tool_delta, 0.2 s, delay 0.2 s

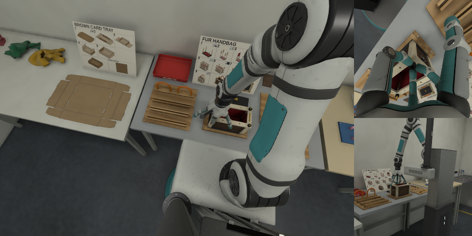R 197 783 344, 0 100 0, 35 0 94, 13, tips 0 -14 132, 94 -31 143, 8 11 132, -9 13 133, -94 -31 143. Base. Camera 938, 0 92 39, 100 0 0

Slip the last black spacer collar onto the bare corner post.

R500501513500500500487t500504497i500500500m499497498r501496498l500500500
